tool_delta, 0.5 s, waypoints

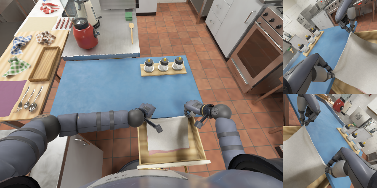R 257 703 303, 0 100 -1, -57 1 82, 0, tips 15 37 126, 17 51 125, 7 45 63, -10 43 56, -22 42 51. L 42 702 284, 0 100 0, -52 -1 -86, 0, tips 15 -38 126, 16 -53 126, 6 -45 63, -10 -43 56, -22 -42 51. Base. Head -5 58. Camera 1610, 0 85 53, 100 0 0

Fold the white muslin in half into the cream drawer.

R516469525t501514495i502488496m500500500r500500500l501499501 L520523525500500501500t501485496i502513496m500500500r500500500l500500500 B500500500
